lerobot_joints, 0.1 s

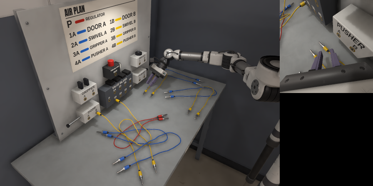R joints 61 81 -94 71 -60 63 -66, 859 -131 888, 27 59 -76, 91 -41 0, 25. Torso joints 678. Base. Camera 288 804 1576, 47 -67 -57, -82 -57 0
{"j1.pos": 61.1, "j2.pos": 81.4, "j3.pos": -93.8, "j4.pos": 71.0, "j5.pos": -60.3, "j6.pos": 63.2, "j7.pos": -65.9, "grip.pos": 23, "t1.pos": 677.7, "forward.pos": 0.0, "left.pos": 0.0, "turn_left.pos": 0.0}

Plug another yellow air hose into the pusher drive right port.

{"j1.pos": 60.6, "j2.pos": 80.4, "j3.pos": -94.6, "j4.pos": 71.5, "j5.pos": -61.2, "j6.pos": 61.4, "j7.pos": -65.1, "grip.pos": 31, "t1.pos": 677.7, "forward.pos": 0.2, "left.pos": 0.1, "turn_left.pos": 0.0}
